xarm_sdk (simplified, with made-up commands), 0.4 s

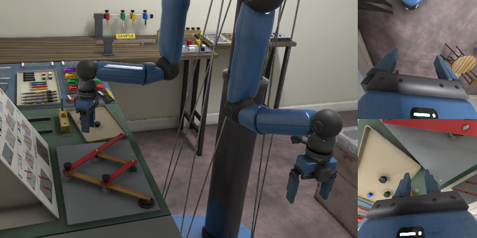R 404 -249 872, 0 0 -100, 74 68 0, 36. L 80 498 938, 0 0 -100, -94 34 0, 94. Base. Camera 925 1015 1604, -53 -72 -45, -82 56 7
right.set_servo_cartesian([404.1, -249.3, 871.9, 179.9, 0.1, 132.6])
right.set_gripper_position(329)
left.set_servo_cartesian([80.2, 498.3, 938.1, 180.0, 0.0, -110.1])
left.set_gripper_position(850)
base.move(0.0, 0.0, 0.0)

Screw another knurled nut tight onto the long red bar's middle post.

right.set_servo_cartesian([371.4, -290.4, 867.9, 180.1, 0.2, 149.8])
left.set_servo_cartesian([80.1, 498.4, 938.1, 180.0, 0.0, -110.1])
base.move(0.1, -0.2, 0.0)
